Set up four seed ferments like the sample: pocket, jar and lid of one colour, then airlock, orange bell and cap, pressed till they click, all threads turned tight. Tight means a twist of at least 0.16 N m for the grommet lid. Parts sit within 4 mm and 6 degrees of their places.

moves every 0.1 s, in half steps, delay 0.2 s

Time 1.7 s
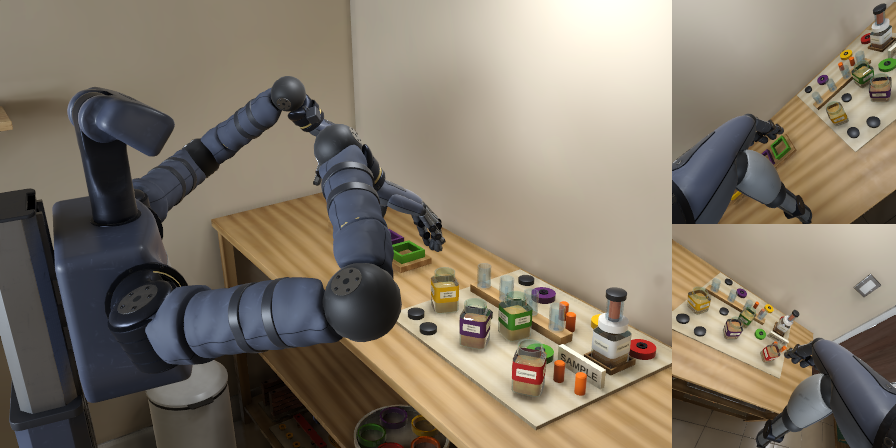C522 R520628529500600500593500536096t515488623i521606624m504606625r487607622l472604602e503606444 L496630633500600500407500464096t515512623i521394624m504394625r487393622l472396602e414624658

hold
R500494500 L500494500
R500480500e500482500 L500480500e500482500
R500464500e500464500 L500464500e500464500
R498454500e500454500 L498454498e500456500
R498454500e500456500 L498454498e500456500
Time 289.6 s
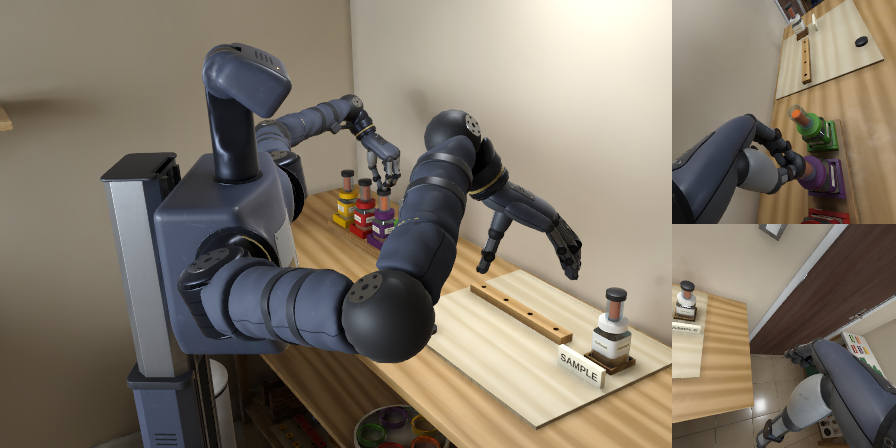C522 R561615482500600500600500492096t515488623i521606624m504606625r487607622l472604602e510593413 L522664709501600501418500557004t515463624i524445625m506444625r490460566l479461560e455617666

L502532504t501499500
L503506506i500497501
L501506506t502498500
hold
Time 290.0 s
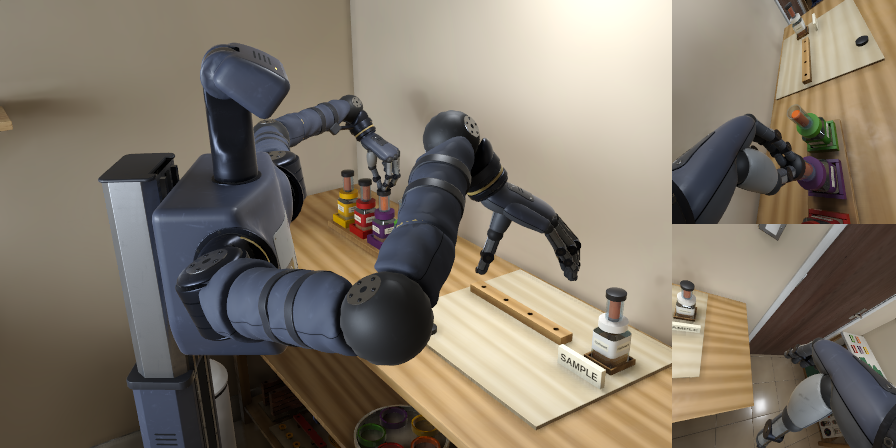C522 R561615482500600500600500492096t515488623i521606624m504606625r487607622l472604602e509593413 L522664709501600501418500557004t514463624i523445625m506444625r490460566l479461560e456617666

hold
Li500499500
hold
L500504500i501499500
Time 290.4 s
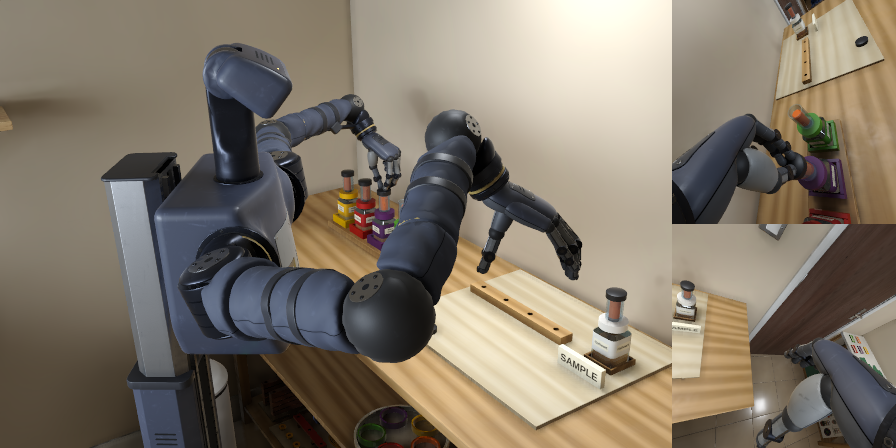C522 R562615482500600500600500492096t515488623i521606624m504606625r487607622l472604602e509593413 L523664709501600501418500557004t515463624i523443626m506444626r490460566l479461560e456617666

L502500500
L502496498
L502492498
Lt500501500i500501500
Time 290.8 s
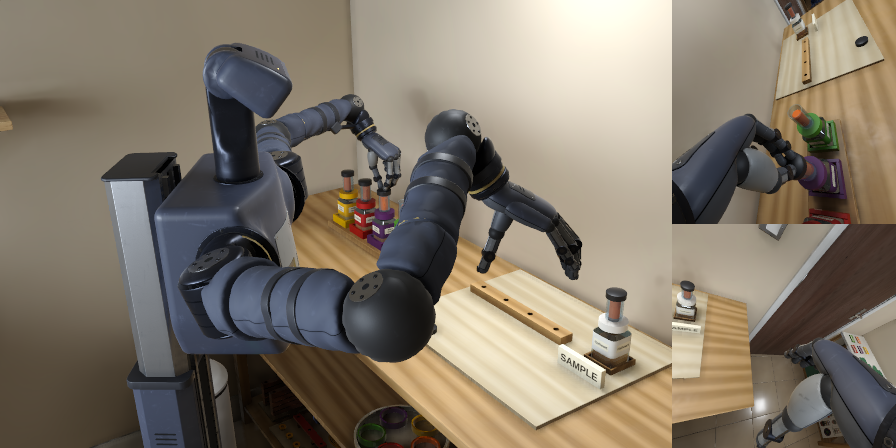C522 R562615483500600500600500492096t515488623i521606624m504606625r487607622l472604602e509593413 L523664709500600500418500557004t515462624i524443626m506444626r490460566l479461560e455617666

L500496500
hold
hold
L500478496500502500500t500501500i500499500m500498500
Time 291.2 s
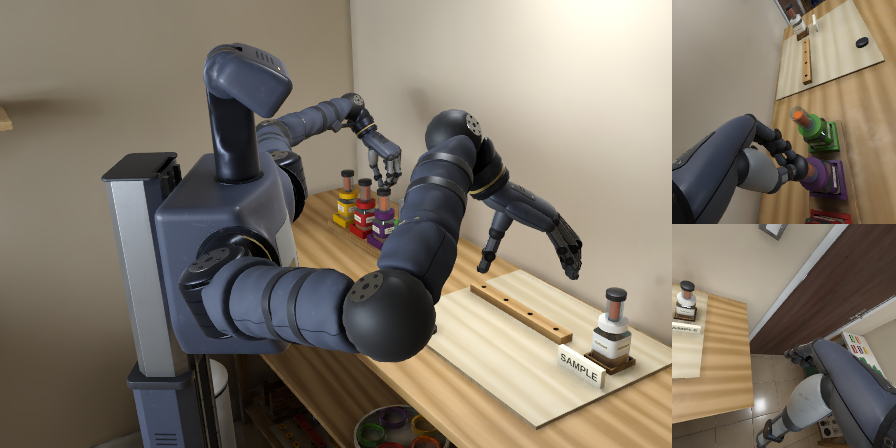C522 R562615483500600500600500492096t515488623i521606624m504606625r487607622l472604602e509593413 L523663709500600501418500557004t515463624i524443626m506444626r490460566l479461560e455617666

L501460486500504500500t500510500i500490500m500490500
L506468452500506500500t500518500i500482500m500482500
L510488419500508500500t500521500i500479500m500479500
L514506397500510500500
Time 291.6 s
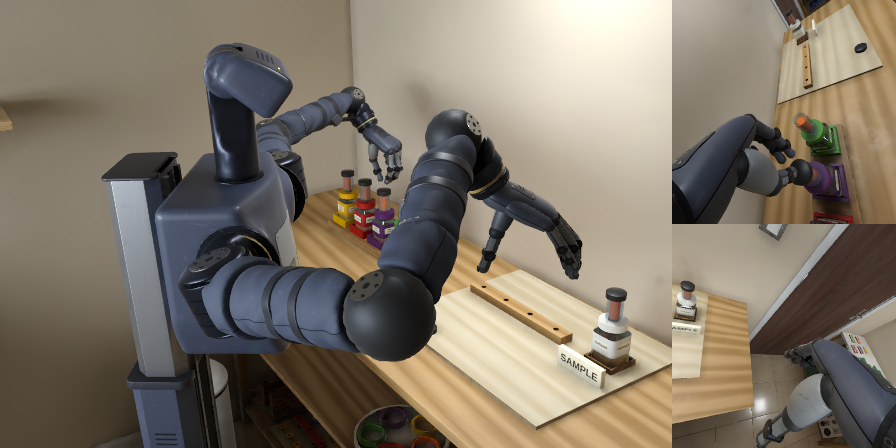C522 R562615483500600500600500492096t515488623i521606624m504606625r487607622l472604602e509593413 L524658705500600501419500559023t515472625i524434626m506434626r490460566l479461560e453617666

L516520391500512500500
L518528389498512500500
L518530387498510500500
L516528387498510500500e477508492
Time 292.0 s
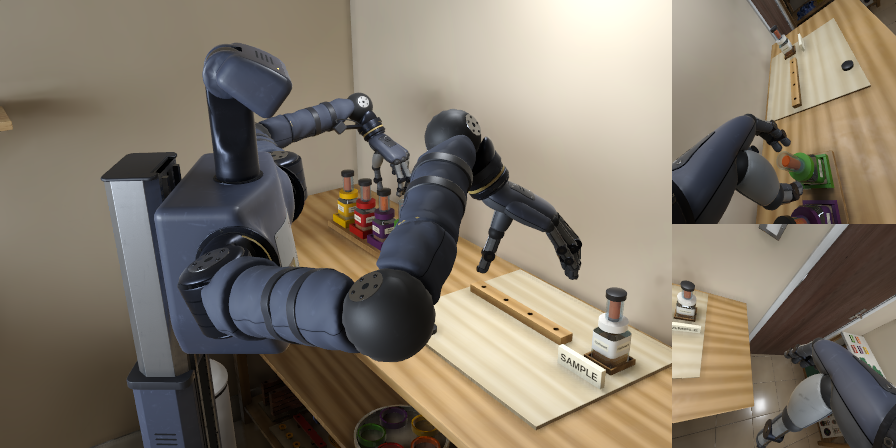C522 R562615483500600500600500492096t515488623i521606624m504606625r487607622l472604602e509593413 L527661682500600501425499566051t515486624i524420626m506420626r490460566l479461560e442618663

L516526387498512500500
L516526389498512500500
L516528389498512500500
L518528389498512498500
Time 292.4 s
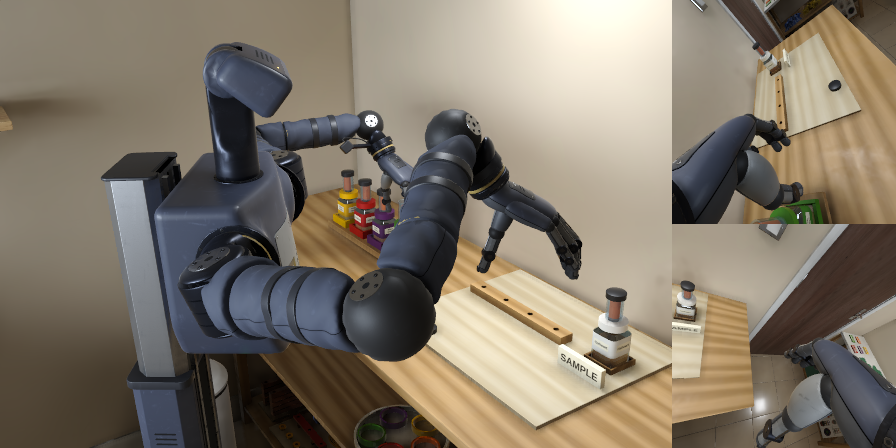C522 R562615483500600500600500492096t515488623i521606624m504606625r487607622l472604602e509593413 L530667658500600501430499572052t515487624i524420626m506420626r490460566l479461560e439618662

L516528387500512500500e522502506
L516528389500510500500
L518526389498510498500
L516530389498512500500
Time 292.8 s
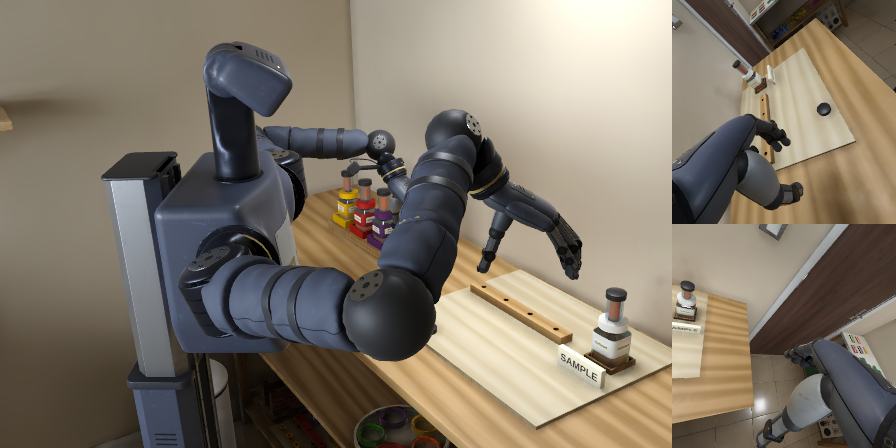C522 R562615483500600500600500492096t515488623i521606624m504606625r487607622l472604602e509592413 L534673633500600501437499577052t515487624i524420626m506420626r490460566l479461560e444617664

L516534391500512500500
L516542397500512500500
L515554403498512500500
L513570423498510498500
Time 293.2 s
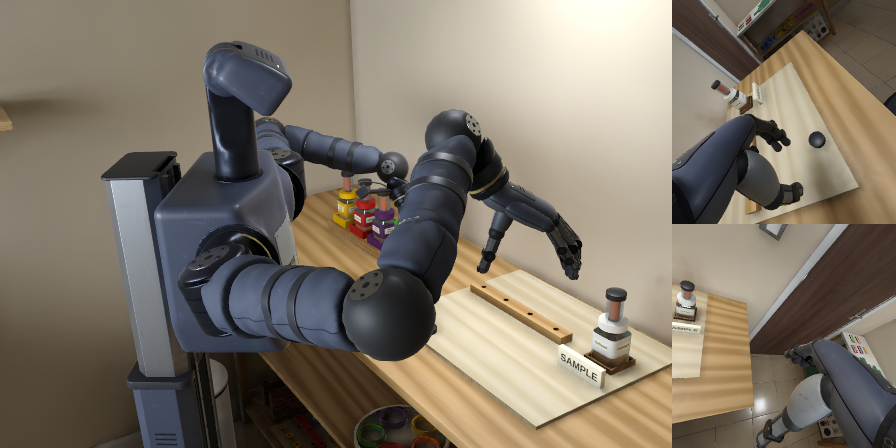C522 R562615483500600500600500492096t515488623i521606624m504606625r487607622l472604602e509592412 L537681610500600501444499583052t515487624i524420626m506420626r490460566l479461560e458615666

L509580445500510498500
L503572470
L501556490500504500500
L500532500
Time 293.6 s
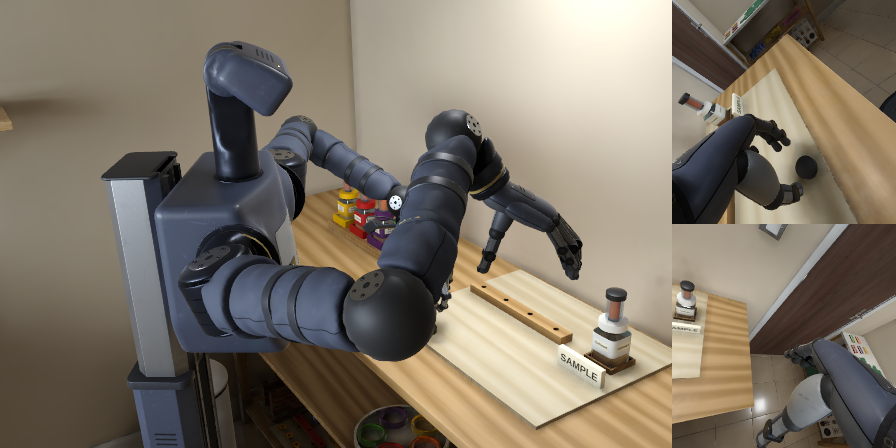C522 R562615483500600500600500492096t515488623i521606624m504606625r487607622l472604602e509592412 L539696597500600500450500586052t515487624i524420626m506420626r490460566l479461560e474616666

hold
hold
hold
L500510498t500494500i500505500m500505500
L500520498
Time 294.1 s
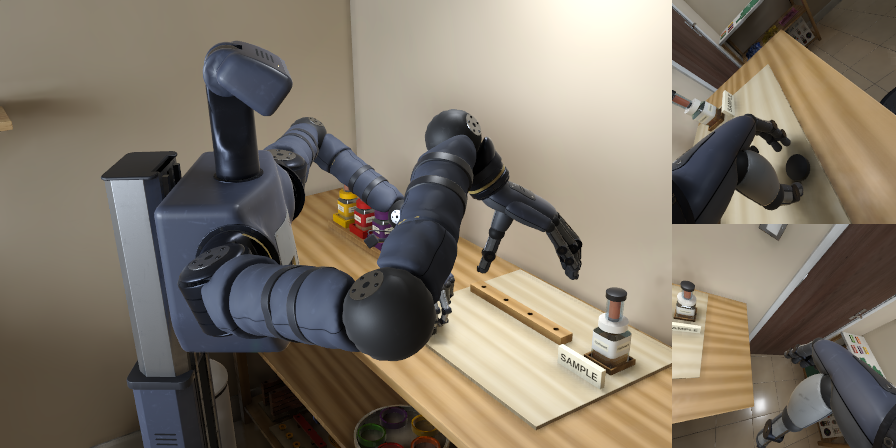C522 R562615483500600500600500492096t515488623i521606624m504606625r487607622l472604602e509592412 L539700597500600500450500587052t515487624i524420626m506420626r490460566l479461560e477617666

L500526500i500506500m500505500
L500524500t500496500i500506500m500506500
L500518500t500496500i500506500m500506500
L500512500t500496500i500506500m500506500
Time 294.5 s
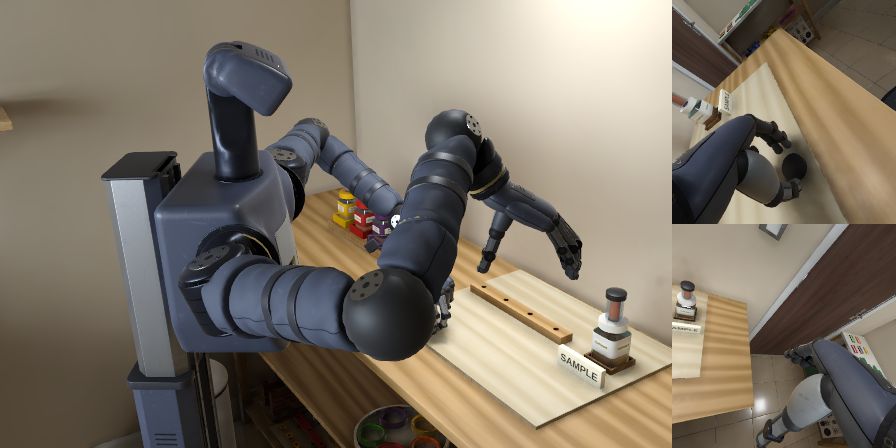C522 R562615483500600500600500492096t515488623i521606624m504606625r487607622l472604602e509592412 L540705597500600500450500587040t515481624i524426626m506425626r490460566l479461560e479618666

L500506500t500496500i500506500m500506500
Lt500495499i499503499m500503499r500500499
Lt501483496i498507498m500507497r500500498l500500498
Lt502472492i498512496m499511495r500500497
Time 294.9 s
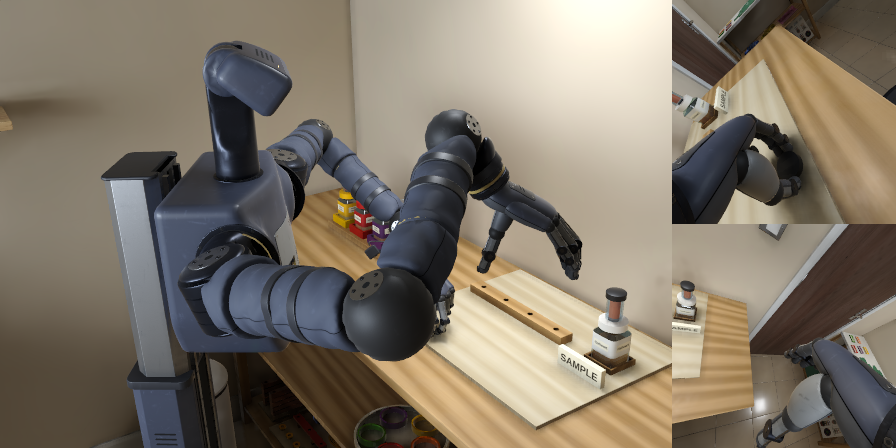C522 R562615483500600500600500492096t515488623i521606624m504606625r487607622l472604602e509592412 L540707597500600500450500587033t515479625i524432626m506431626r490460566l479461560e480618666

Lt503470490i498514495m499513494r500500497l501500497
Lt503470490i498516495m499515494r500500497
L500496500m500514495r500500497l501499498
L500478500t502470490r500500497l500500498
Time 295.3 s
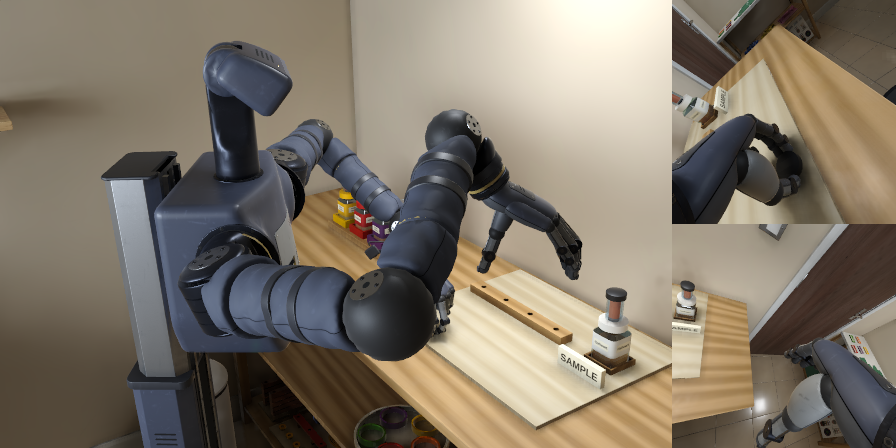C522 R562615483500600500600500492096t515488623i521606624m504606625r487607622l472604602e509592412 L540707597500600500450500587030t515477624i524432625m506432625r490460564l479461557e480618665

L500456504r500500497l500500498
L498432518
L497416534r500499497l500499498e431492504
L495414556e421498503
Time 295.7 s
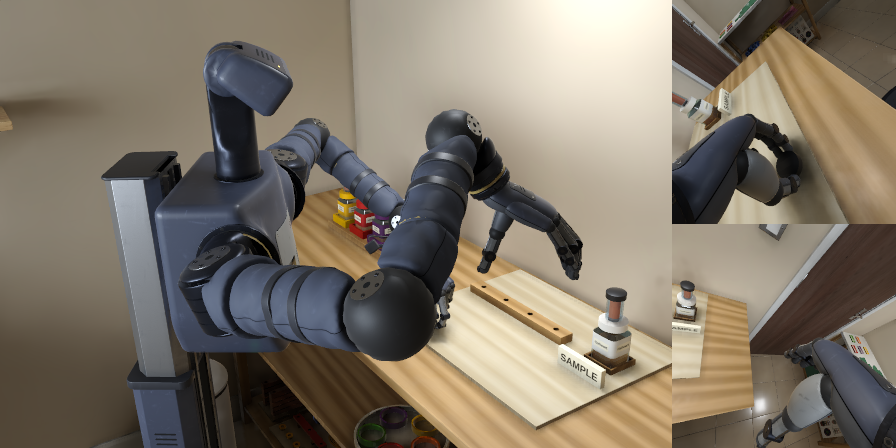C522 R562615483500600500600500492096t515488623i521606624m504606625r487607622l472604602e509592412 L540700598500600500450500587030t515477624i524432625m506431625r490460560l479460554e475616666

L493420576500500500500e422502499
L494432590500498500500r499499499l500499498
L495444598
L495452602
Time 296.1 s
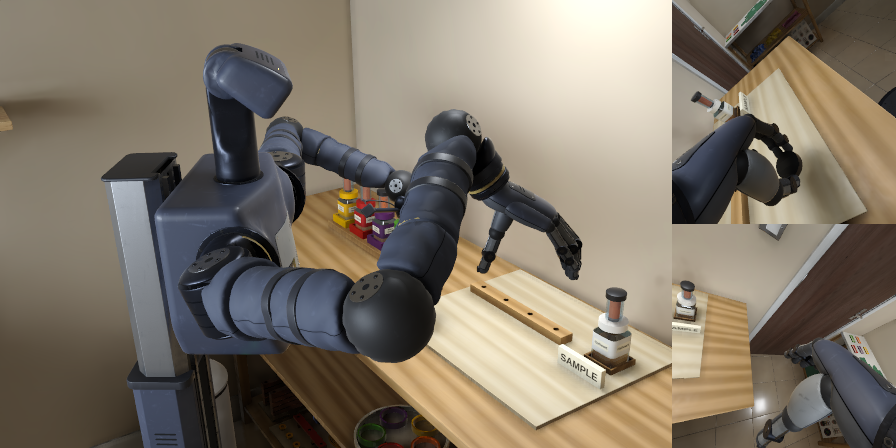C522 R562615483500600500600500492096t515488623i521606624m504606625r487607622l472604602e509593413 L539682611501600500450500587030t515477624i524432625m506431625r490460557l479459552e458616666

L494456604r500498499
L494458606e476508496
L494458606e488510497
L494460604500498502500e498504500
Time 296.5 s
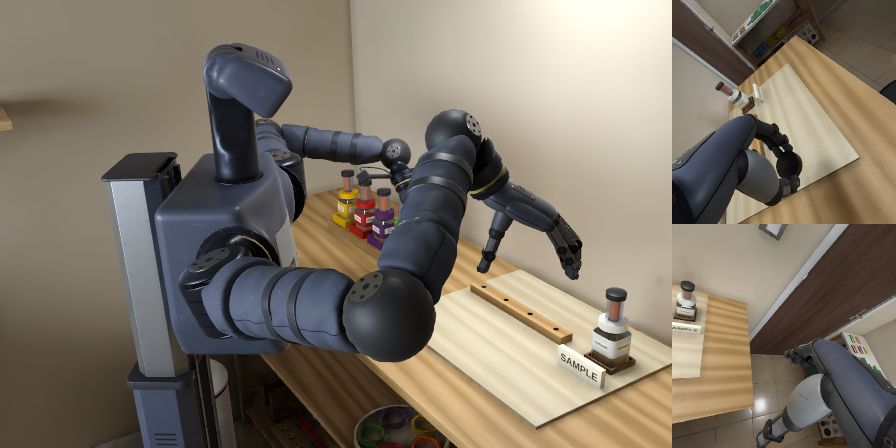C522 R562615483500600500600500492096t515488623i521606624m504606625r487607622l472604602e509593413 L537672633501600500450500586030t515477624i524432625m506431625r490458556l478458551e450617665

L496458604e504502500
L494460604
L494458604
L494460606
